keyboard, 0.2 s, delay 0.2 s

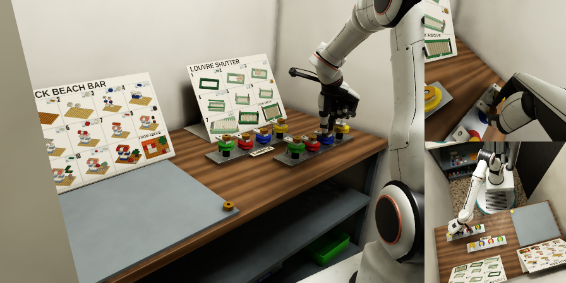R 400 433 1067, 0 100 0, 66 -1 75, 9, tips 21 45 177, 22 88 178, 9 63 99, -14 59 88, -31 58 80. Base. Camera 1330, 0 41 91, 100 1 0

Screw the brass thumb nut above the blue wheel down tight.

> z5 thumb -10 2 0 index 10 -2 0
